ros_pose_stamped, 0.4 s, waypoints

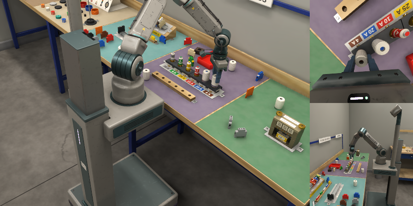R 509 -135 81, 0 -1 -100, 47 88 0, 36. Base. Camera -608 -948 968, 52 59 -62, 77 -64 3
pose: {position: {x: 0.5092, y: -0.1346, z: 0.0812}, orientation: {x: 0.244, y: 0.970, z: -0.002, w: 0.003}}
gripper: {position: 0.0358}
base: {forward: 0.0000, left: 0.0000, turn_left: 0.000}

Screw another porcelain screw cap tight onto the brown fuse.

pose: {position: {x: 0.5080, y: -0.1358, z: 0.0801}, orientation: {x: 0.083, y: 0.997, z: -0.004, w: 0.003}}
gripper: {position: 0.0468}
